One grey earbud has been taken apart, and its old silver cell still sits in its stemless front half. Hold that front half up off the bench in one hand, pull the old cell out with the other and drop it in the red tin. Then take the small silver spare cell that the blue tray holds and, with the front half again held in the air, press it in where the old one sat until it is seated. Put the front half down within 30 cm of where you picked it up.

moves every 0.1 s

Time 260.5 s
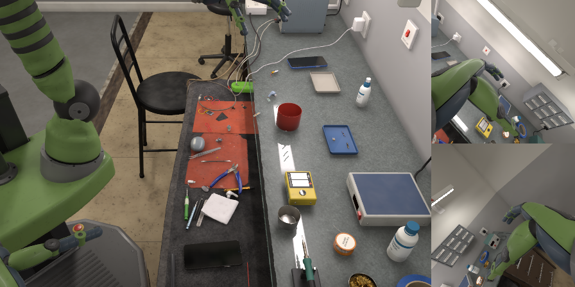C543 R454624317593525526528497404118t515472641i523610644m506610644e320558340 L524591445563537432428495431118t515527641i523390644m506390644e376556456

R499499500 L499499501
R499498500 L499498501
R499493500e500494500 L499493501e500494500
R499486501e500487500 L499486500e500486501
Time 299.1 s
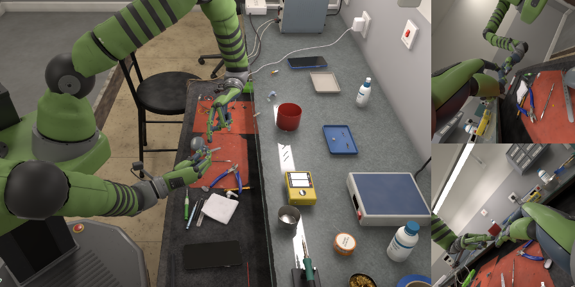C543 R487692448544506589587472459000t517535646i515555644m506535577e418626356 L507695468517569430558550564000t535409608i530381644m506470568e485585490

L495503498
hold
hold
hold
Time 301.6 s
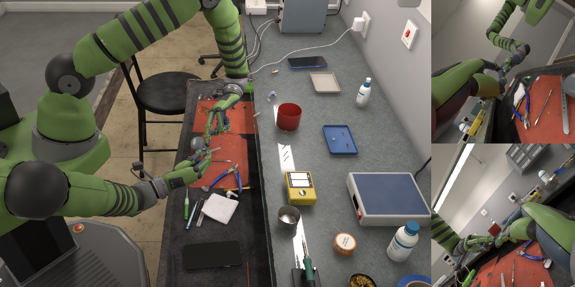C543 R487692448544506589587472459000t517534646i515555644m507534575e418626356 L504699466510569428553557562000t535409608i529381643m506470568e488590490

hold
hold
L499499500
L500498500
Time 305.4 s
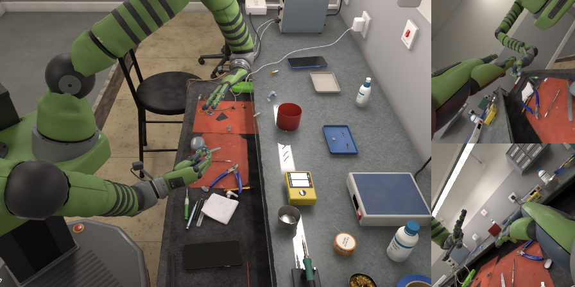C543 R487692448544506589587472459000t517534646i515555644m507534575e418626356 L511684478511572431546557568055t579398600i537334607m506321613e482582492

L497497488496483519500
Ri501495498 L497496488496483520500
L497496488496483520500
L497496487496483520500
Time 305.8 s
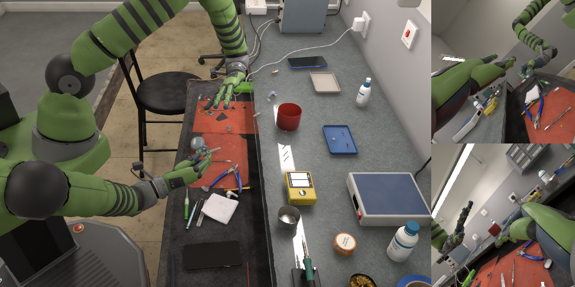C543 R487692448544506589587472459000t517534646i515554644m507534575e418626356 L511683474509571431521567571055t579398600i537334607m506321613e482582491

L497497487496483520500
L497497488496482519500
L497497488496482519500
L497497488496482519500
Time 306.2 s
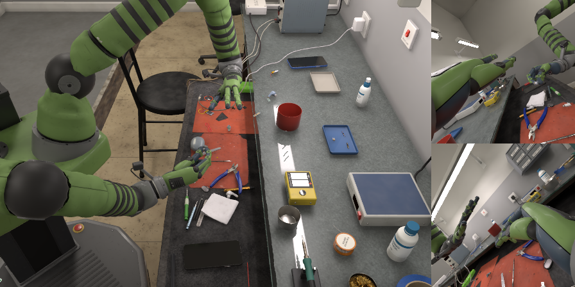C543 R487692448544506589587472459000t517534646i516554644m507534575e418626356 L510682471507570429496571570055t579398600i537334607m506321613e482580491

L497497487496483520500
L497497487495483520500
L497496488495483520500
L497496488495483520500
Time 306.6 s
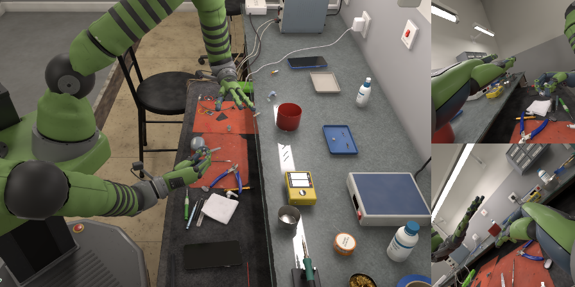C543 R487692448544506589587472459000t517534646i516554644m507534575e418626356 L509682466505568427465569563055t579398600i537334607m506321613e480578490

L497496488495484520500
L497496488495484520500
L497495488495484520500
L496495488494485520500
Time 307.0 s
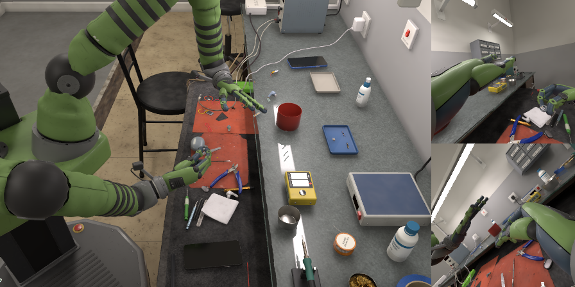C543 R487692448544506589587472459000t517534646i516554644m507534575e418626356 L509681463503566425440562551055t579398600i537334607m506321613e479575489

L496495488493485521500
L496494489492486521500
L497493489492487521500
L496492490491488521500
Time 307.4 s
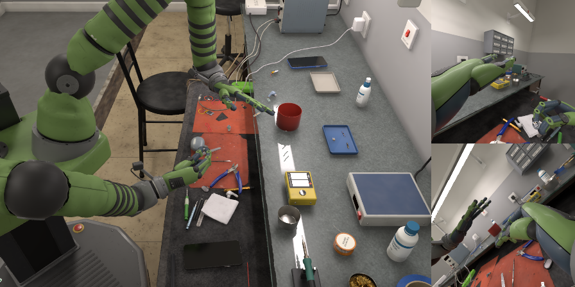C543 R487692448544506589587472459000t517534646i516554644m507534575e418626356 L508679459501560420421549536055t579398600i537334607m506321613e477572487

L496492489490488521500
L496491490488489521500
L496490490486491521500
L496489492484493520500
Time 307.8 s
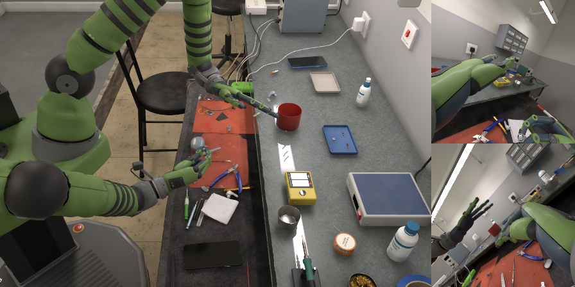C543 R487692448544506589587472459000t517534646i516554644m507534575e418626356 L507676456498552415409535523055t579398600i537334607m506321613e475569486

L496488493483495519500
R499497499500500499500 L496487495481497517500
R500494497e500495502 L496487495480498516500
R502490494499500498500 L497487496478499515500
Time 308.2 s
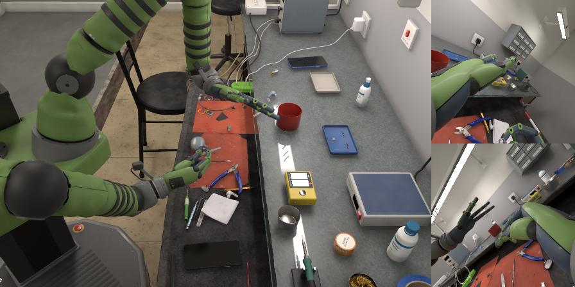C543 R487691448544505589586471459000t517534646i516554644m507534575e418625356 L506672453494532405402516512055t579398600i537334607m506321613e476571487

R504486491498500497500 L497487497478500514500
R505483489497500496500 L497488498477500514500
R506481488497500496500 L498489499477500514500
R506481488497500496500 L498490499477500514500
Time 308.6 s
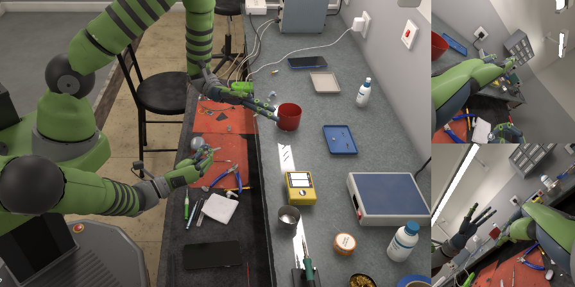C543 R489687445545506589585467460000t517534646i516554644m507534575e417621355 L505667452491508401401504510055t579398600i537334607m506321613e479576489

R506481488497500496500 L499491501477500515500e506518516
R506481488497500496500 L500491502478500514500e502518520
R506481488498501496500 L500492503478500514500e498517526
R506480488498501496500 L501493504478499514500e496518529
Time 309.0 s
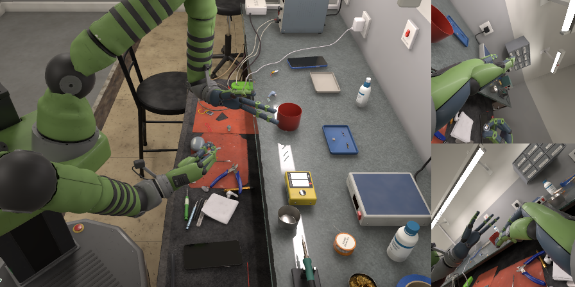C543 R491682441545507589584463460000t517534646i516554644m507534575e416616352 L505663452491483402401490510055t579398600i537334607m506321613e481581494

R506481488498500496500 L501494504477499515500e493519533
R506480488497500496500 L501495504477499515500e492520533
R505482488497500496500 L501496503477500514500e493521531
R504483489t500504500i500496499 L501497502478500514500e493522530
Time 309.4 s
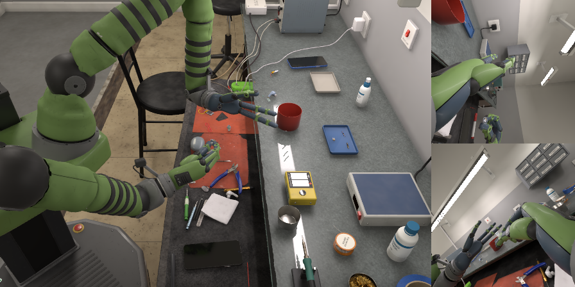C543 R493676438546508589582458461000t517534646i516554644m507534575e415612350 L506660454497459409404477514055t579398600i537334607m506321613e479587504

R503486491498500497500 L501498501478500514500e491523531
R502489493 L501499501478500514500e492524529
R502492495499500498500 L501501500478500515500e491527529
R501494497 L501502498478500515500
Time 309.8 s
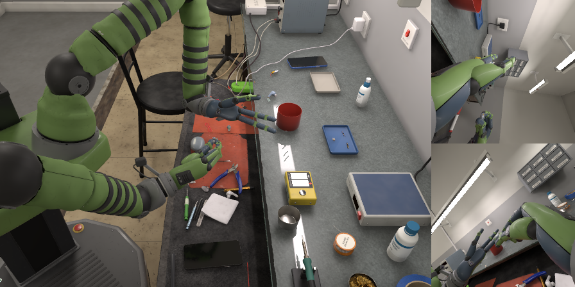C543 R495673435546508588581456462000t518535646i515555644m507534575e414609349 L508659455504438421408467521055t579398600i537334607m506321613e476594513

L501504497478499515500e495529522
L500505495478499514500e495532521
L500506494477499514500e496533520
L500507493477500514500e494535521
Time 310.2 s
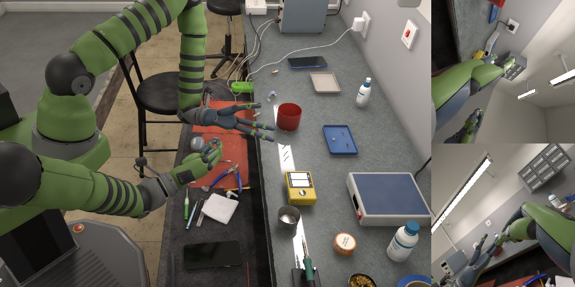C543 R495672435546508588581455462000t518535646i515555644m507534575e414609349 L509660454516423438414458529055t579398600i537334607m506321613e475603520

L500507492477500514500e493536521
L500508492478500514500e495534517
L500507492478500515500e498531511
L499507492480500513500e499528509
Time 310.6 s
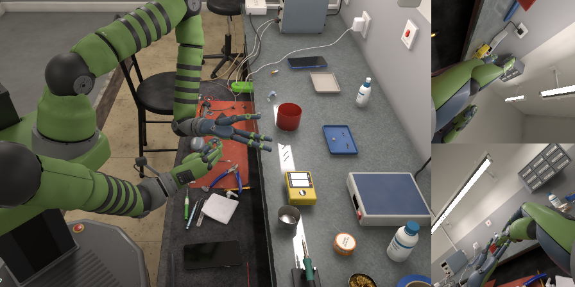C543 R495672435546508588581455462000t518535646i515555644m507534575e414608349 L510662453529414458421454540055t579398600i537334607m506321613e474614525

L499505493484500511500e493526512
Rt498503500i500495498 L499504495488500508500e490524513
L499502497491500506500e492516510
hold
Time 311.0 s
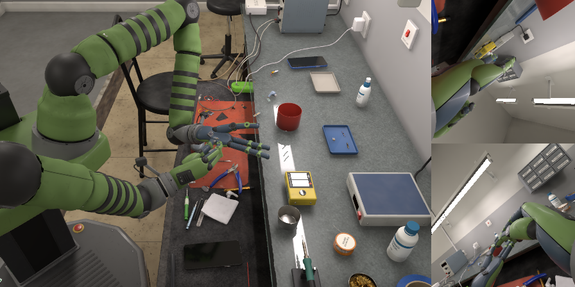C543 R495672435546508588581455462000t517534646i515554644m507534575e414609349 L511663452538412472426453547055t579398600i537334607m506321613e472622528

L499500499497500502500
hold
hold
R500499504497500500500
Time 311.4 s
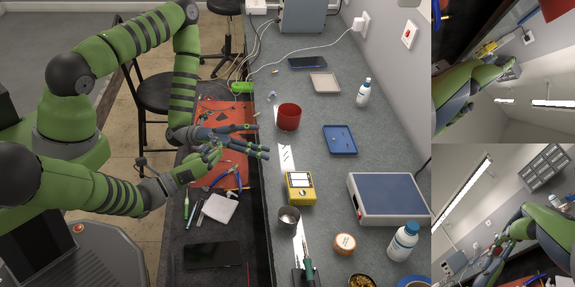C543 R495672435546508588581455462000t517535646i515554644m507534575e414609349 L511664452540412474427452549055t579398600i537334607m506321613e471623529

R501499508495500500500
R503499516491500500500
R505499521488500501500
R507498525486500501500
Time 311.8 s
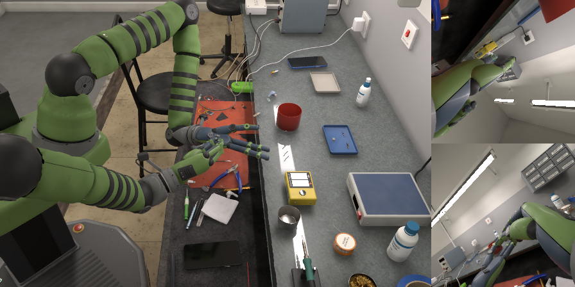C543 R496673438546515588581453465000t517535646i515554644m507534575e414606352 L511664452540412474427452549055t579398600i537334607m506321613e471623529

R507498527484499501500
R507498527484499501500
R507499527484499502500
R506499524484500502500
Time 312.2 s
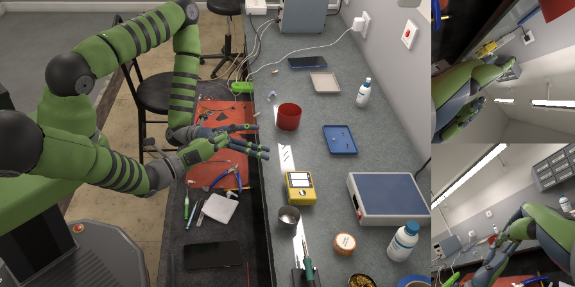C543 R499673446545530584582449474000t517535646i515554644m507534575e414600360 L511664452540412474427452549055t579398600i537334607m506321613e471623529

R505499520485500502500
R503499515485500503500
R502498510485500503500
R501498507485500504500
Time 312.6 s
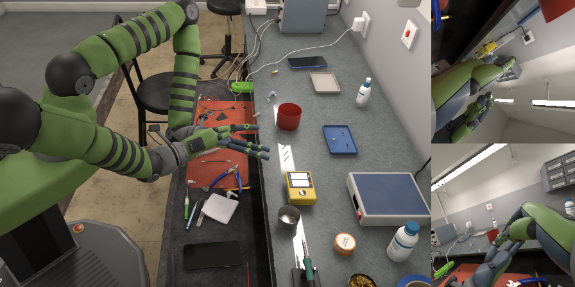C543 R501674452543544579584448483000t517535646i515554644m507534575e412594367 L511664452540412474427452549055t579398600i537334607m506321613e471623529

R500499505484500504500
R499499503484500504500t498502500m500500498
R499499502485500504500e489477523
R499498502485500504500t498501499i500497501m500499506
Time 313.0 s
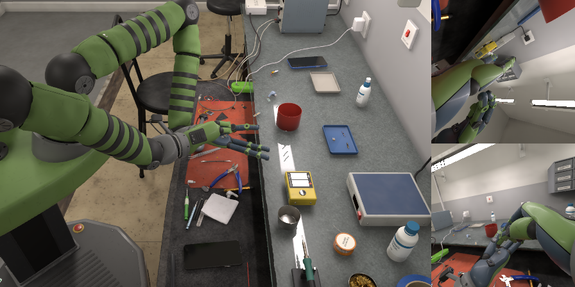C543 R501675452541558570586450491000t517537646i515551643m507534575e409587372 L511664452540412474427452549055t579398600i537334607m506321613e471623529

R499499503485500505500
R500499503485501505500i500496500
R499499503485501505500i500494500
R499499503485500504500t499504500i501495498m500500501
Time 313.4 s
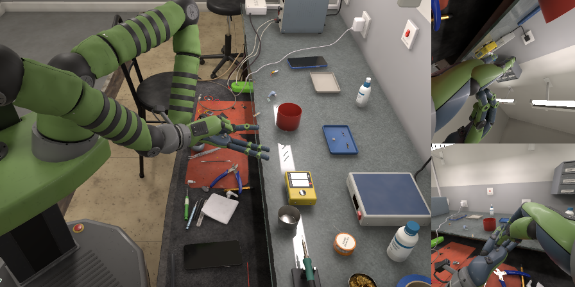C543 R501676453538570560589454498000t517537646i515549645m507533579e406581379 L511664452540412474427452549055t579398600i537334607m506321613e471623529

R499498502489500503500t498505500i501495498m500500497
Ri501495497m500500496
Rm500500496
Rm500500496
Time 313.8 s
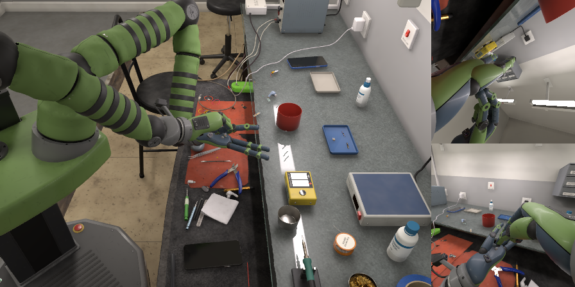C543 R501676453536577553590456502000t517537646i515548644m507533577e403578384 L511664452540412474427452549055t579398600i537334607m506321613e471623529

R499499500499500500500t499504499i501496498
hold
Ri500496499m500501497
hold
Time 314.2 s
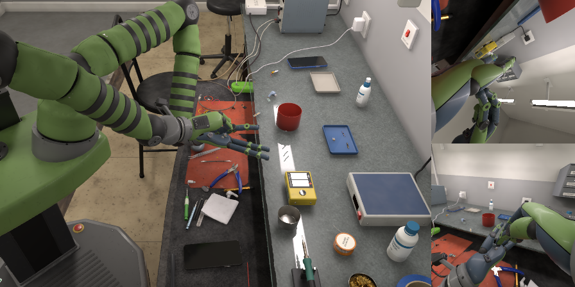C543 R501676453536577553590457503000t517538645i515549645m506534576e403578384 L511664452540412474427452549055t579398600i537334607m506321613e471623529

R500499501t499503499m500501497
R505499503i501496498
R509501506
R513503507
R514505507t499501499i500496498
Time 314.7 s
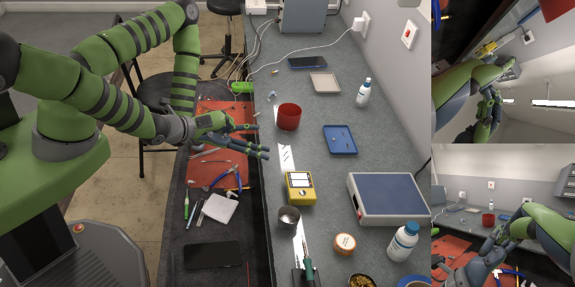C543 R504676454536577553590457503000t517539645i515550644m506534575e404580385 L511664452540412474427452549055t579398600i537334607m506321613e471623529

R510507505
R505506503i500496499
R501506501t499500499
R498505500
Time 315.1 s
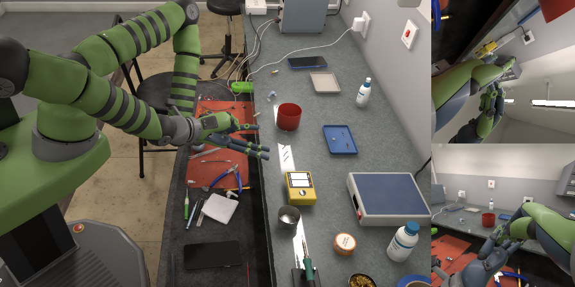C543 R506679455535577553590457503000t517539645i515551645m506534575e406583386 L511664452540412474427452549055t579398600i537334607m506321613e471623529

R496503500
R495501500i500496498
R494500501
R494499501t499499499
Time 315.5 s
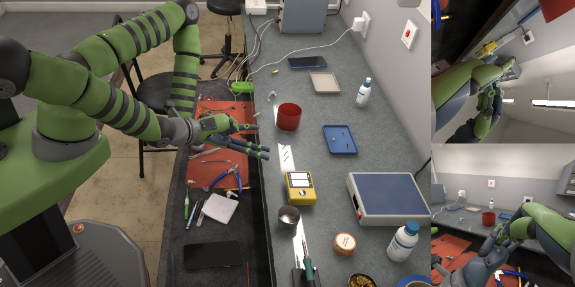C543 R505680455536577553590457503000t517539645i514550644m506534575e406583387 L511664452540412474427452549055t579398600i537334607m506321613e471623529

R494499501
R494499500i501497499
R494499500
R494499500i500497499m499500498
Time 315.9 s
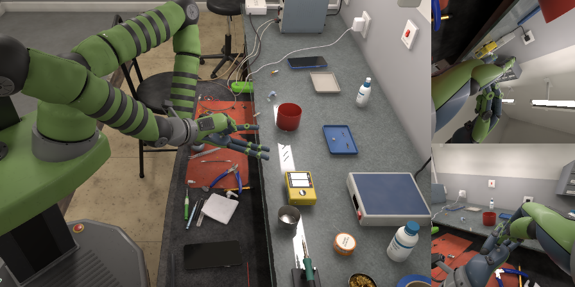C543 R504680456536577553590457503000t517539645i515551644m506534575e405582387 L511664452540412474427452549055t579398600i537334607m506321613e471623529

Ri500497499
Rt499498499
hold
hold
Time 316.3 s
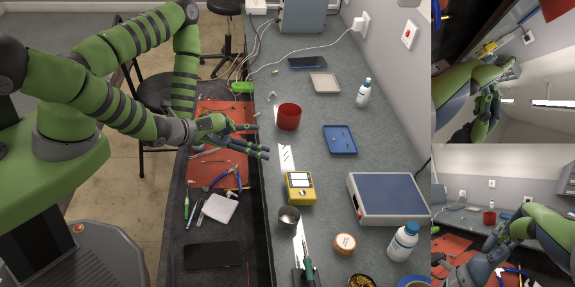C543 R503680456536577553590457503000t517539645i515551645m506535574e405582387 L511664452540412474427452549055t579398600i537334607m506321613e471623529

hold
Ri501497499
hold
R498499501m499500499
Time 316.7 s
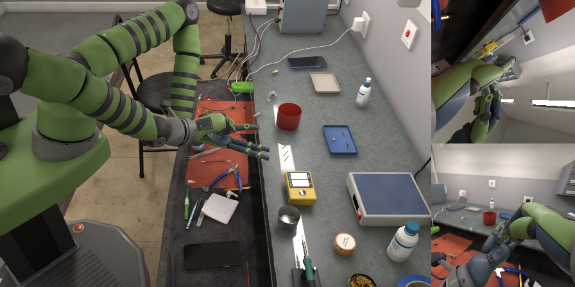C543 R503680456536577553590457503000t517539645i515551645m506535574e405582387 L511664452540412474427452549055t579398600i537334607m506321613e471623529

R498499502
R497499503
R497499503t499497498
R497499503
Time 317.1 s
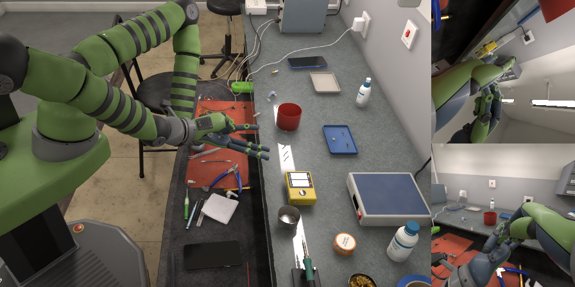C543 R503680456536577553590457503000t517539645i516551645m505535574e405582388 L511664452540412474427452549055t579398600i537334607m506321613e471623529

hold
hold
Ri500497499m499500499
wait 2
R499497499t499495498i501497499
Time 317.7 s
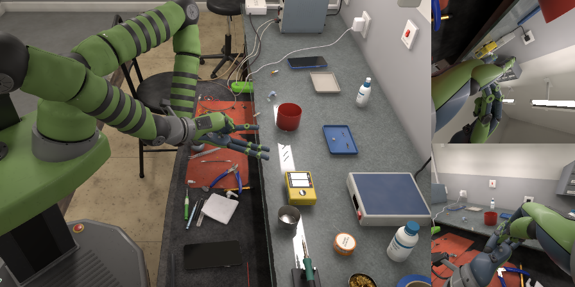C543 R503680457536577553590457503000t517540645i516552645m504535574e405582388 L511664452540412474427452549055t579398600i537334607m506321613e471623529

R499495498m499499499
R500492497
R499491497501500501500t499494498i501497499m498500500
R499492498505499504500t499489499i501501500m498500502
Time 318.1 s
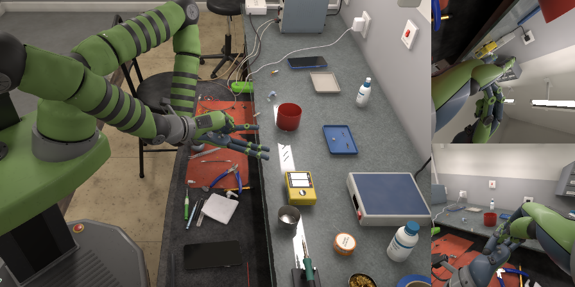C543 R503678456535577553590457503000t518541645i517552645m503534573e405581387 L511664452540412474427452549055t579398600i537334607m506321613e471623529

R497495498509498507500t499480499i500508500m499499504
R497498497513498510500t498474499i500513500m499498505
R496499497515498512500t498478499i499512500
R496500497516497513500t498485499m500500503
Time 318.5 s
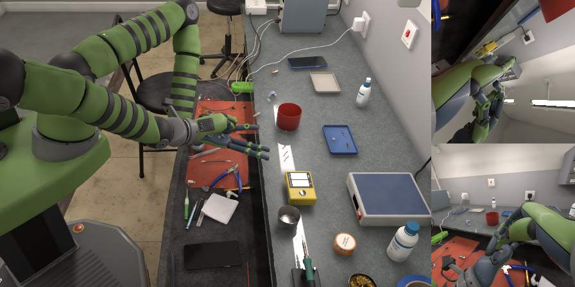C543 R502677456527573563594466499010t517524647i517565645m502532578e407583378 L511664452540412474427452549055t579398600i537334607m506321613e471623529

R496500497517497513500t499492499i500502500
R496501497517497513500t499495499i499500500m500501502
R496501497517497513500t499497499m500501502
R496502498516497513500
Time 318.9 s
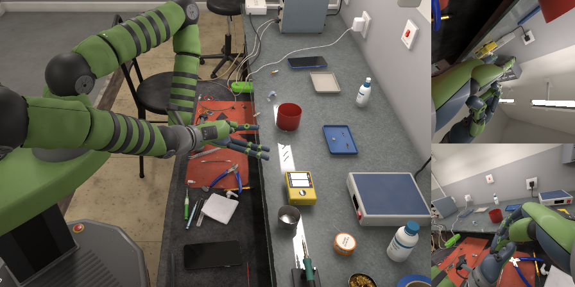C543 R500678456516565574598478498013t516522647i516567645m502533580e411592362 L511664452540412474427452549055t579398600i537334607m506321613e471623529

R496503498516497513500t499498499m501501501
R496504498516497513500t499498500i499499500
R496504497516498512500t499498500
R496503498514498511500
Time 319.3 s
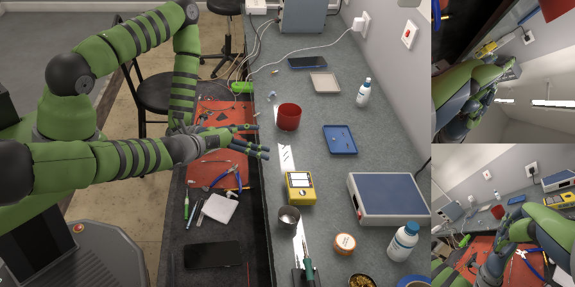C543 R499679456505551586600494498015t515520647i516568646m503533580e413606348 L511664452540412474427452549055t579398600i537334607m506321613e471623529

R496502498512498508500t499500500
Rm501500501
R498500499504499503500
hold
